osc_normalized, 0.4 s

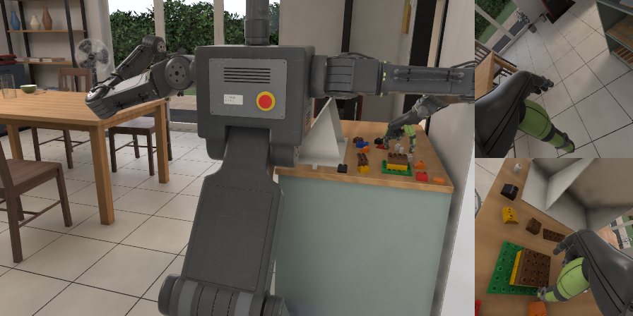R 408 -401 885, 15 -6 -99, 33 94 -1, 45, tips 15 4 125, 15 84 126, 6 44 74, -10 40 66, -21 39 59. L 388 444 1028, 0 0 -100, -100 0 0, 96, tips 15 12 123, 21 -106 124, 4 -106 125, -13 -107 122, -28 -104 102. Base. Camera -982 -286 1265, 90 31 -31, 32 -95 0

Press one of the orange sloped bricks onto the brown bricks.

[0.154, -0.043, 0.000, 0.027, 0.049, -0.441, 0.49, 0.007, 0.126, -0.004, 0.012, -0.105, -0.019, 0.000, 0.000, -0.012, 0.000, 0.000, -0.010, 0.003, 0.000, -0.012, 0.000, 0.000, 0.000, 0.000, 0.000, 0.000, -1.00, 0.000, 0.000, 0.000, 0.000, 0.000, 0.000, 0.000, 0.000, 0.000, 0.000, 0.000, 0.000, 0.000, 0.000, 0.000, 0.000, 0.000, 0.000]
